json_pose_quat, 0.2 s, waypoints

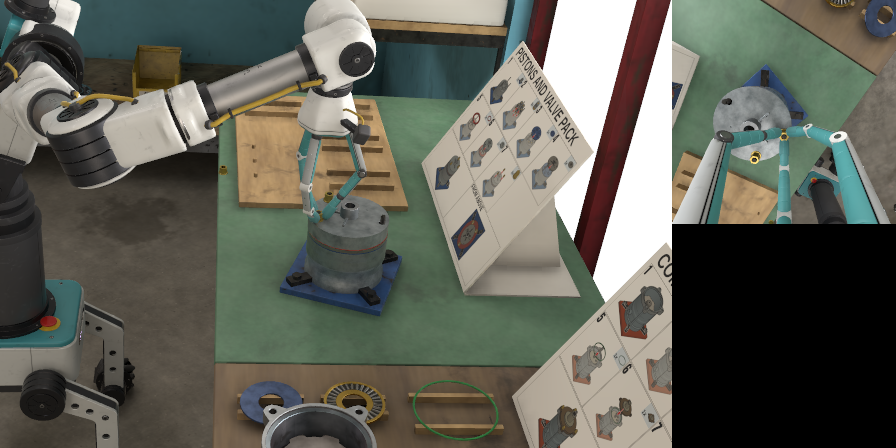R 563 -484 127, 0 0 -100, -100 5 0, 7, tips 0 -10 198, 9 5 199, -8 5 199. Base. Camera 352 -1747 908, 16 83 -53, 99 -13 9
{"arm": {"position": [0.563, -0.484, 0.127], "rotation": [0.000, 0.690, -0.724, -0.001], "gripper": 0.007, "thumb": [0.000, -0.010, 0.198], "index": [0.009, 0.005, 0.199], "middle": [-0.008, 0.005, 0.199]}, "base": [0.000, 0.000, 0.000]}

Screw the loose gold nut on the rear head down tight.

{"arm": {"position": [0.563, -0.485, 0.128], "rotation": [0.000, 0.627, -0.779, -0.002], "gripper": 0.010, "thumb": [0.000, 0.005, 0.193], "index": [-0.012, -0.007, 0.189], "middle": [0.014, -0.008, 0.189]}}
